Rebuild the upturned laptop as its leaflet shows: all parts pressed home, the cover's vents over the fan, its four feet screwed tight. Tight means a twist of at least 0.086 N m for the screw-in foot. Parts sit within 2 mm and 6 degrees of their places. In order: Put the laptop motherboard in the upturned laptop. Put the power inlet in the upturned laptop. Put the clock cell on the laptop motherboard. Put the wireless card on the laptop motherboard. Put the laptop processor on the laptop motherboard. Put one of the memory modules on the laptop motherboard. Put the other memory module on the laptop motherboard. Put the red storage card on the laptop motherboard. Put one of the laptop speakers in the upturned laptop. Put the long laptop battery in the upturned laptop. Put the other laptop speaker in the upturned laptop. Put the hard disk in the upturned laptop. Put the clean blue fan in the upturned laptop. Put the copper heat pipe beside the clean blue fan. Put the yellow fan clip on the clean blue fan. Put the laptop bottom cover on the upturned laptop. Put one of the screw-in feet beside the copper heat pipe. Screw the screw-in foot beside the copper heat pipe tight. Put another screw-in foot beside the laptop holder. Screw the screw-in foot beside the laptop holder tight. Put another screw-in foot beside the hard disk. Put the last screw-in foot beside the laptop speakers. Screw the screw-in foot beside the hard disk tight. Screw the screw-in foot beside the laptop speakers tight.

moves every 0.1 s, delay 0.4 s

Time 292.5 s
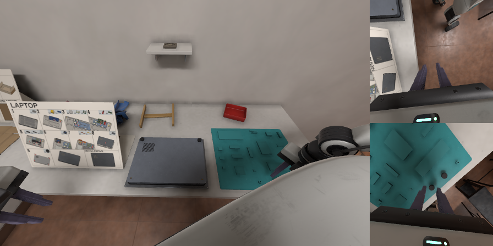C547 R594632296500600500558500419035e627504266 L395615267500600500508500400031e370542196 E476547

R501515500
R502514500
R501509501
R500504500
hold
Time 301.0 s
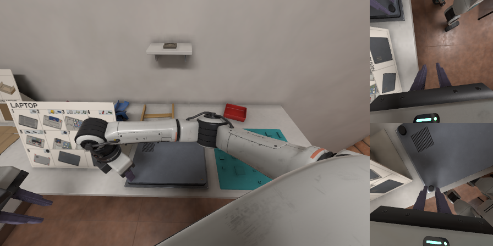C547 R445628298500600500582500443027e519570309 L395615267500600500508500400031e370542196 E476547

R568500507500463499500
R569500507500462499500
R569500508499461499500
R568500508499461499500
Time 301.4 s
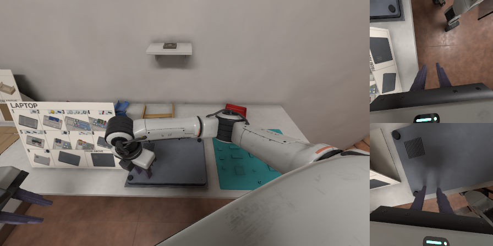C547 R464627301499600500594501467035e534572315 L395615267500600500508500400031e370542196 E476547

R568500508500462499500
R569501507500462499500
R569501507499462499500
R568500508500462499500
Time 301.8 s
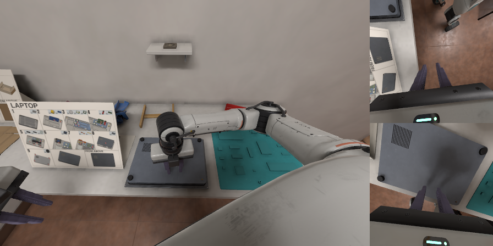C547 R494627304499600500597501524035e563569320 L395615267500600500508500400031e370542196 E476547

R567500508500462499500
R568500507500462499500
R568500504500462499500
R568500500500462499500
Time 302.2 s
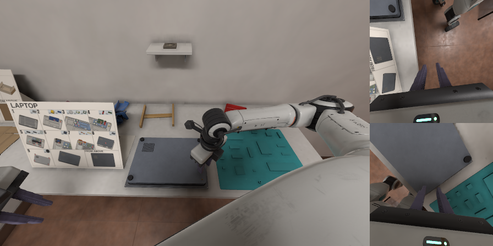C547 R524628308499600500568501573035e595559314 L395615267500600500508500400031e370542196 E476547

R567500493500462499500
R567500487500462499500
R566500483500462499500e514457439
R565500482500462499500e507460440
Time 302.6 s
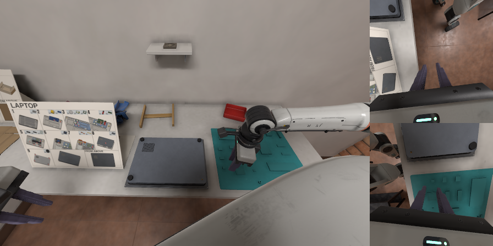C547 R553628310499600500518500598035e621543294 L395615267500600500508500400031e370542196 E476547

R564500481500463500500e496457453
R562501481499464500500e487452474
R552508485500469499500e488466492
R540516490500476499500e495488500
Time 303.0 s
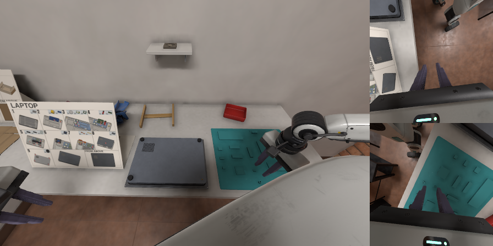C547 R582628304500600500462500592035e632524267 L395615267500600500508500400031e370542196 E476547

R523513494500486499500
R508505498
hold
hold
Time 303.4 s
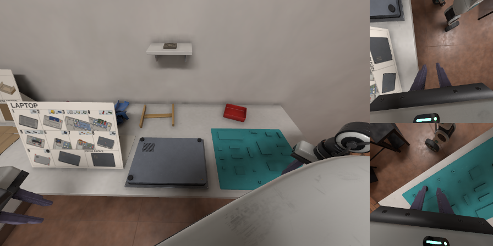C547 R607630297500600500423500563035e629506253 L395615267500600500508500400031e370542196 E476547

hold
hold
hold
hold
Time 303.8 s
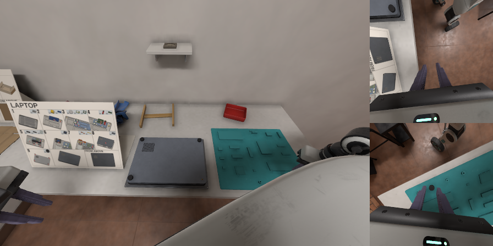C547 R611632296500600500418500557035e629505254 L395615267500600500508500400031e370542196 E476547

hold
R500508500
R499515500
R499514500
R500509500
hold
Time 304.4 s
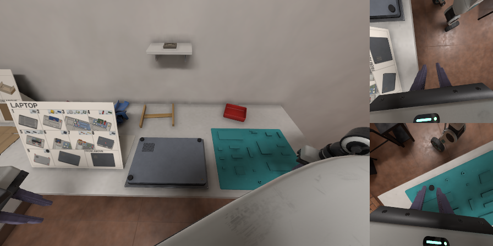C547 R611633296501600500418500557035e629505254 L395615267500600500508500400031e370542196 E476547

hold
hold
R500500500500500500482
hold
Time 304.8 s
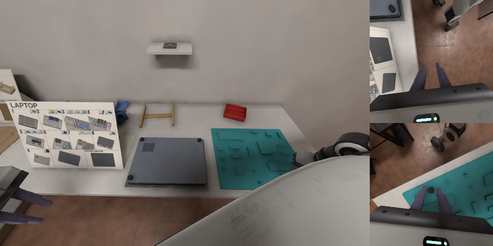C547 R610638296500600500418500557035e630509258 L395615267500600500508500400031e370542196 E476547

hold
hold
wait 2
R500500500500500500495
hold
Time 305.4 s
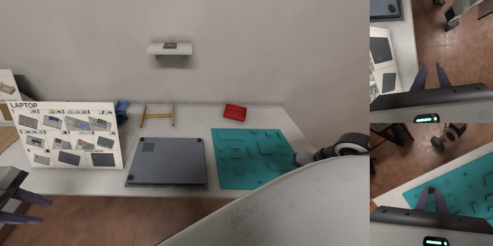C547 R610638296500600500418500557020e630509258 L395615267500600500508500400031e370542196 E476547

hold
R500491500 L507501504500499500500
R499481501 L515501509
R492473503500497500500 L520502513500498500500
R481469507500492500500 L523502515500497500500
R464476512499478500500 L526503516500497500500
R449487517499465501500e506516520 L527503517500498500500
R440496521500458501500e509530534 L527503517500498500500
